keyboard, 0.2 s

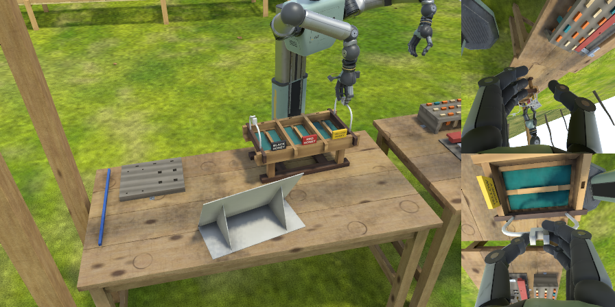R 497 925 1682, 0 100 -1, -23 1 97, 27, tips 0 -21 145, 23 15 145, 0 24 147, -23 15 145. L 974 869 2047, -24 81 -53, 61 -29 -73, 34, tips 0 27 145, 23 -25 147, 0 -25 147, -23 -25 147. Base. Camera 1251, -3 59 81, 100 6 0

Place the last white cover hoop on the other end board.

R> f12 x15
